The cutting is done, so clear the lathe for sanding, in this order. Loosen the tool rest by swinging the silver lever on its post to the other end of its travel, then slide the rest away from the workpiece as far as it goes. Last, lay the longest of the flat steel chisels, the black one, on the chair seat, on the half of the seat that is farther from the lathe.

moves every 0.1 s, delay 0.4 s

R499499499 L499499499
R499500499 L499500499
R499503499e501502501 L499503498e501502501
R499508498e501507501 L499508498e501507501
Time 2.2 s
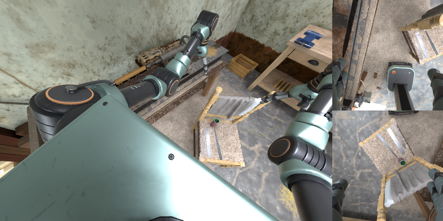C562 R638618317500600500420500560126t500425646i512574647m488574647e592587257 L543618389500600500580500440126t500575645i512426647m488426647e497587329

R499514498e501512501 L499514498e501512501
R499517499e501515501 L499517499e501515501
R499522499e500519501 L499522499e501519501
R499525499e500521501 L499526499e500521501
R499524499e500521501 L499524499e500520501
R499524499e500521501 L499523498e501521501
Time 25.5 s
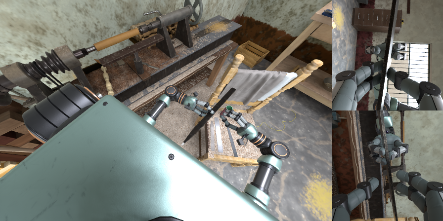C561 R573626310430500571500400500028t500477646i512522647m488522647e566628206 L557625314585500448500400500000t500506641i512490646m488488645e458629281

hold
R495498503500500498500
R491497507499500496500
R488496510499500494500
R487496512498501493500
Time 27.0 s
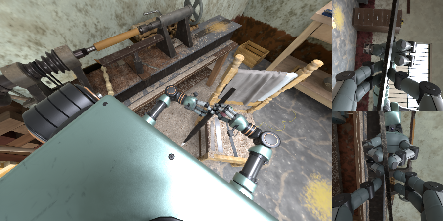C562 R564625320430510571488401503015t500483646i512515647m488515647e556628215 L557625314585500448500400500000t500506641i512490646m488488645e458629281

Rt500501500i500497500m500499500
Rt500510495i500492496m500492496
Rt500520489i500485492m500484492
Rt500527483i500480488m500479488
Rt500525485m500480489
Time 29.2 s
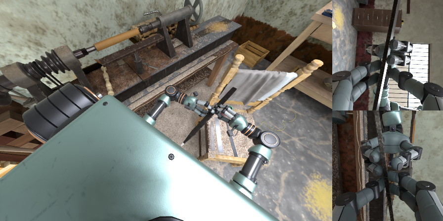C561 R564625320431510571488401502000t500490645i512506646m488508646e556628215 L557625314586500448500400500012t500512642i512484646m488482646e458629281

R539501467496505500500 Lt500502501i500499500m500501500
R543506469494509499500 Lt500505503i500498501m500500501
R543510475492513499500i500483491 Lt500506503m500499501
R541513480490515500500 Lt500505502i500498501
R538515483489516501500 L499499499t500504501
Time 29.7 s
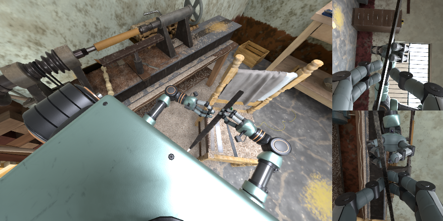C562 R574625309432511572488401504000t500490645i512506646m488508646e569628201 L557625314585500448500400500012t500512642i512484645m488482645e458629281

R537515484490517502500
R535514485490517502500
R532513486490517503500
R531513487490517504500
R529513488491517504500
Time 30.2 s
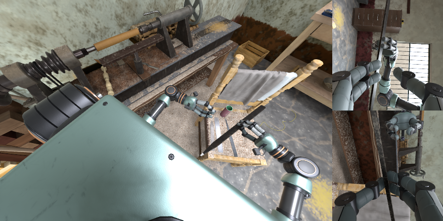C561 R596632299451524584491403523000t500490645i512506646m488508646e580622182 L557625314585500448500400500020t500519645i512482646m488482646e458629281

R527512489491517504500
R526512490491517504500
R525511491492517504500
R524511492492517504500
R523512492492517505500
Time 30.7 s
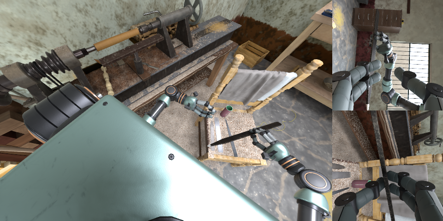C561 R614640292476537590506408539000t500490645i512506646m488508646e584616172 L557625314585500448500400500021t500519645i512482647m488482646e458630281

R521512493492517505500
R521511494493518505500
R520510495493518505500
R519510496494518505500
R518511496494518504500
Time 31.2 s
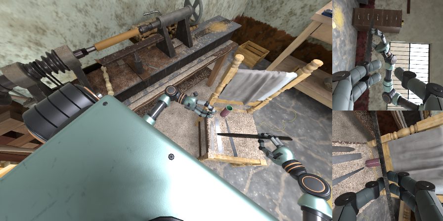C561 R628648288501551586528417548000t500490645i512506646m488508646e585615170 L557625314585500448500400500021t500519645i512482647m488482646e458630282

R517511497494519504500
R517510497494519504500
R516510498495519504500
R515510498495518504500
R515510499495518504500
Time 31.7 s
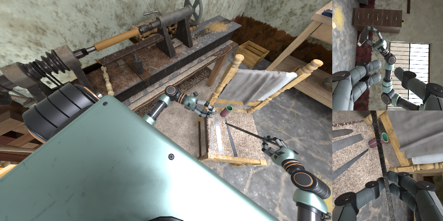C561 R638655286521560577547424546000t500490645i512506646m488508646e582618175 L557625314585500448500400500021t500519645i512482647m488482646e458630281

R514511500495519503500
R514511501495519503500
R513510501495518503500
R512510502495518502500
R511511502494519502500
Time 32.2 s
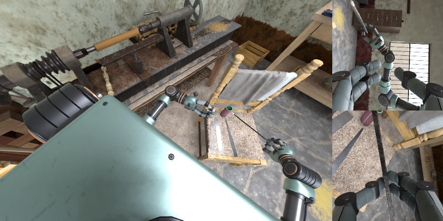C561 R648661285540569561565432534000t500490645i512506646m488508646e578623186 L557625314586500448500400500021t500519645i512482647m488482646e458630281

R511511503494519502500
R511511504494518502500
R510511504494518502500
R509511505494518501500
R508510505494517501500
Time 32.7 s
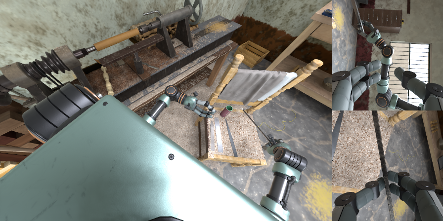C561 R656669285554576535577438515000t500490645i512506646m488508646e575626202 L556625314586500448500400500021t500519645i512482647m488482646e458629281

R507510505494516501500
R506506504496513501500
R503503503497508501500
R501500501499504500500
hold
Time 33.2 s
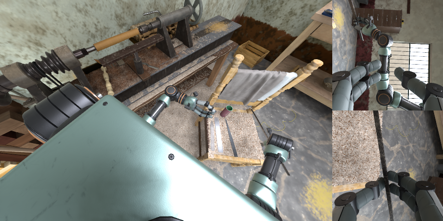C561 R661676287559580511581441498000t500490645i512506646m488508646e576623221 L556625314586500448500400500021t500519645i512482647m488482646e458629281

hold
hold
hold
hold
R499499499 L499501500
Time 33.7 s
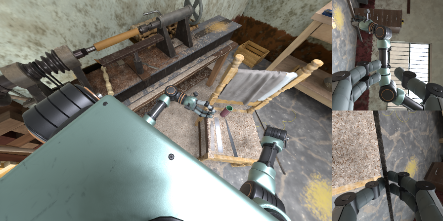C561 R662678288559581501581442492000t500490645i512506646m488508646e577621226 L556625314585500448500400500021t500519645i512482647m488482646e458629281

R499503499e501506501 L499505500e501507501
R499510500e501513501 L499512499e501514501
R499517500e501519501 L499518499e501520500
R499522500e501520501 L499523499e501521500
R499523500e501521501 L499525500e501521501
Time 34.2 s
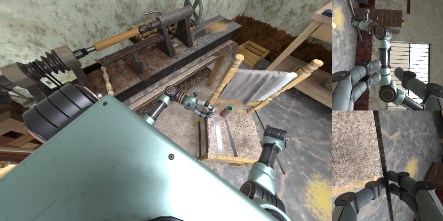C561 R662678288559581501581442492000t500490645i512506646m488508646e577621226 L556626314585500448500400500021t500519645i512482647m488482646e458629281

R499520500e501521501 L499523499e501521501
R499519500e501521501 L499521499e501522501
R499518499e501521500 L499520499e501521501
R499519499e501521501 L499521500e500521501
R499519499e501521501 L499521500e500521501
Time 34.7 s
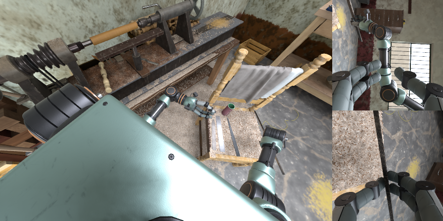C561 R662680288559581501581442492000t500490645i512506646m488508646e578621226 L556627314585500448500400500021t500519645i512482647m488482646e458631281

R499517500e501521501 L499518500e500521501
R499517500e501521501 L499519499e501521501
R499518500e501521501 L499520499e501521501
R499518500e500521500 L499520499e501521500
R499518500e500522500 L499519499e501522501
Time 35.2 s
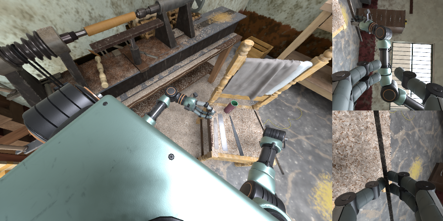C561 R663680288559581501581442492000t500490645i512506646m488508646e578621226 L556627314586500448500400500021t500519645i512482647m488482646e458631281

R499516500e500522500 L499517500e501522501
R498512499e500521499 L499514500e501521501
R499505499e501513500 L499507500e501513501
Re501504501 L499501499
hold
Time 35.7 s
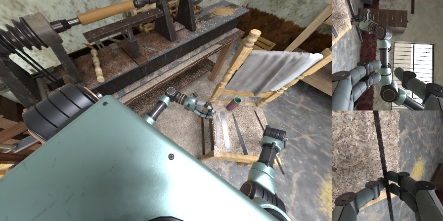C561 R663680288559581501581442492000t500490645i512506646m488508646e578621226 L556627314585500448500400500021t500519645i512482647m488482646e458631281

hold
hold
R500502505501500500500
R500505511
R501509519502500500500
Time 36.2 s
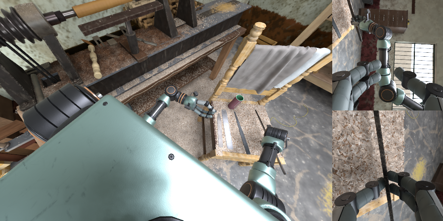C561 R663678288559581501581442492000t500490645i512506646m488508646e578620226 L556625314585500448500400500021t500519645i512482647m488482646e458629281

R502513522
R502514520502500500500
R500513513502500500500
R500511507
R499509503
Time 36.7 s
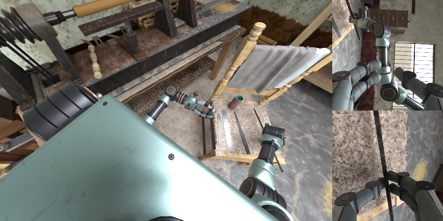C561 R663682293559581502581442491000t500490645i512506646m488508646e580616233 L556625314586500448500400500021t500519645i512482647m488482646e458629281

R499508501
R499507499
R499504499
hold
hold
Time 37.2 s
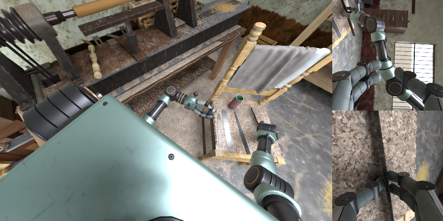C562 R664689298559581503581442491000t500490645i512506646m488508646e583611239 L556625314585500448500400500021t500519645i512482647m488482646e458629281

R499503498
Rt500518490i500485492m500483492
R499501498t500506498i500495498m500494498
R499499498t500499500i500501500m500501500
R499498498t500498500i500502500m500502500
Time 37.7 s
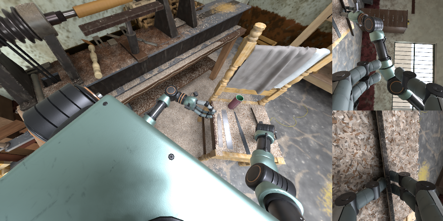C561 R664690299559581504581442491000t500491644i512507647m488508646e584611240 L557625314585500448500400500021t500519645i512482647m488482646e459630281

Rt500496500i500503500m500502500
R498498498t500495500i500503499m500503499
R497498499t500493501i500506500m500505500
R495498499t500492502i500505500m500504500
R494499500t500491502
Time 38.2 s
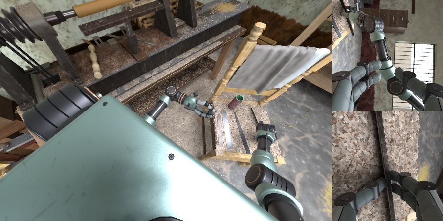C561 R664689299559581504581442491004t500490644i512510647m488511647e583612239 L557625314585500448500400500021t500519645i512482647m488482646e458629281

R492500499t500491502
R490500499t500487502i500505500m500504500
R486497499t500478501i500512500m500512500
R485492500t500476501
R484479499t500478501
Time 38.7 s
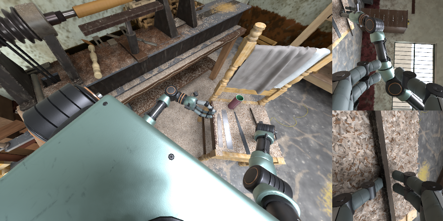C561 R663689299559581504581442490014t500484644i512516647m488516647e581613238 L557625314585500448500400500021t500519645i512482647m488482646e458629281

R486465499t500484501
R487455500t500500501
R488456500t500510500
R491464500t500512500
R494476499t500509500
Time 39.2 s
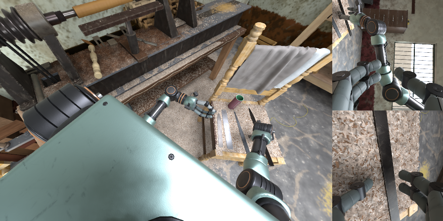C561 R656682299559581504581442490049t500460645i512527647m488527647e574619234 L557625314585500448500400500021t500519645i512482647m488482646e458629281

R497488500
R499495500t500502500
hold
hold
hold
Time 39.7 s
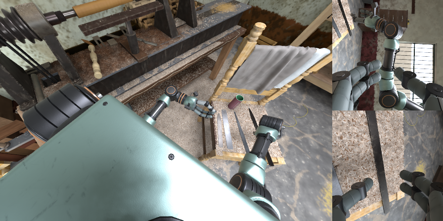C561 R652665299558581504581442490041t500470646i512528647m488528647e570621232 L557625314585500448500400500021t500519645i512482647m488482646e458629281

hold
hold
hold
hold
hold
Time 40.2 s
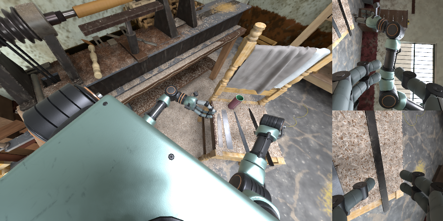C561 R652665299559581504581442490040t500471646i512528647m488528647e570620233 L557625314585500448500400500021t500519645i512482647m488482646e458629281

hold
hold
hold
hold
hold
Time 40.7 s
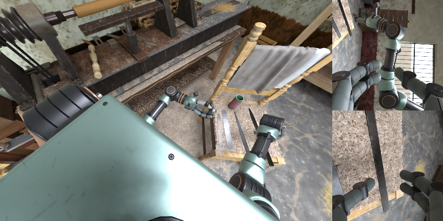C561 R652665299559581504581442490040t500471646i512528647m488528647e570620233 L557625314585500448500400500021t500519645i512482647m488482646e458629281

done
